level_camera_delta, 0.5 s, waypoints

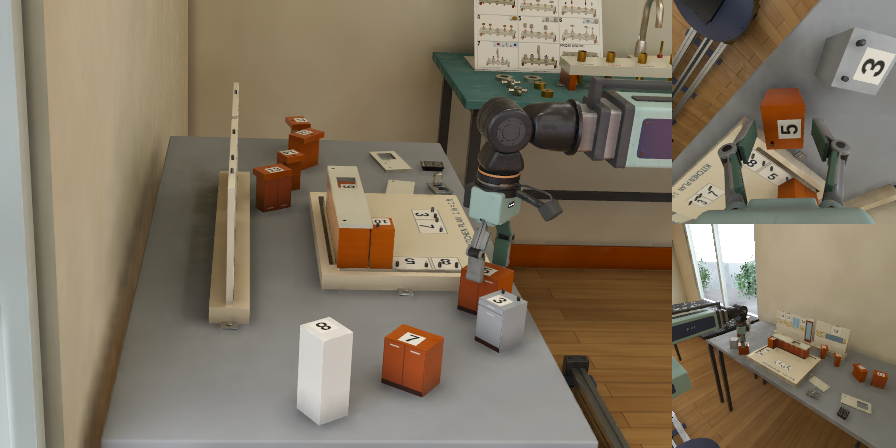R 269 669 1542, 0 100 0, -59 0 -80, 70. Camera 717, 2 37 93, 100 -5 0

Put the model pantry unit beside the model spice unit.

R500519500
